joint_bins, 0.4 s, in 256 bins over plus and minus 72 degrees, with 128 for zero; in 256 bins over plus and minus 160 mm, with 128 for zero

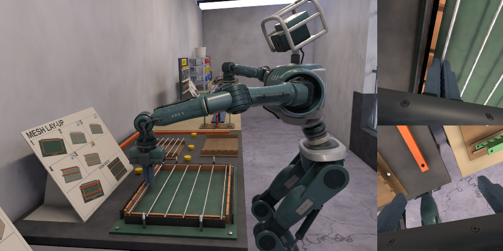R joints 111 82 -94 126 -78 102 -124, 329 -339 161, -1 -1 -100, -19 -98 1, 110. L joints 96 45 -120 39 113 -77 -99, 570 499 32, 0 -1 -100, -100 0 0, 3. Torso joints 316. Base. Camera 272 1407 436, 17 -96 -22, -99 -16 -5

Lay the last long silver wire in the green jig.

128 128 128 128 128 128 128 255 127 128 128 129 128 130 129 30 128 128 128 128
